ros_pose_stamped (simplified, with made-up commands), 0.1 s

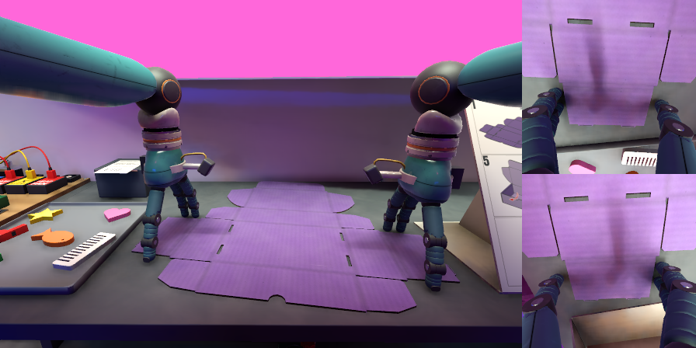R 553 -237 16, 0 0 -100, 99 -15 0, 126, tips 0 -75 145, 12 73 146, -12 73 146. L 614 159 15, -1 0 -100, -99 16 1, 126, tips 0 75 146, 12 -74 147, -12 -74 147. Base. Head 0 17. Camera 201 0 246, 96 0 -30, 0 -100 0
right_pose: {position: {x: 0.5535, y: -0.2371, z: 0.0162}, orientation: {x: -0.757, y: -0.654, z: 0.000, w: 0.001}}
right_gripper: {position: 0.1261}
right_thumb: {thumb_x: 0.0000, thumb_y: -0.0746, thumb_z: 0.1453}
right_index: {index_x: 0.0115, index_y: 0.0734, index_z: 0.1465}
right_middle: {middle_x: -0.0115, middle_y: 0.0734, middle_z: 0.1465}
left_pose: {position: {x: 0.6144, y: 0.1587, z: 0.0155}, orientation: {x: 0.648, y: -0.762, z: -0.002, w: 0.006}}
left_gripper: {position: 0.1261}
left_thumb: {thumb_x: 0.0000, thumb_y: 0.0753, thumb_z: 0.1457}
left_index: {index_x: 0.0115, index_y: -0.0740, index_z: 0.1467}
left_middle: {middle_x: -0.0115, middle_y: -0.0741, middle_z: 0.1467}
base: {forward: 0.0000, left: 0.0000, turn_left: 0.000}
head: {pan: -0.001, tilt: 0.301}

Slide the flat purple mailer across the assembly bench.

right_pose: {position: {x: 0.5491, y: -0.2369, z: 0.0161}, orientation: {x: -0.752, y: -0.659, z: -0.002, w: 0.000}}
right_thumb: {thumb_x: 0.0000, thumb_y: -0.0749, thumb_z: 0.1452}
right_index: {index_x: 0.0115, index_y: 0.0738, index_z: 0.1463}
right_middle: {middle_x: -0.0115, middle_y: 0.0738, middle_z: 0.1463}
left_pose: {position: {x: 0.6047, y: 0.1592, z: 0.0153}, orientation: {x: 0.653, y: -0.757, z: -0.002, w: 0.005}}
left_thumb: {thumb_x: 0.0000, thumb_y: 0.0748, thumb_z: 0.1460}
left_index: {index_x: 0.0115, index_y: -0.0742, index_z: 0.1468}
left_middle: {middle_x: -0.0115, middle_y: -0.0742, middle_z: 0.1468}
base: {forward: 0.0000, left: 0.0001, turn_left: 0.000}
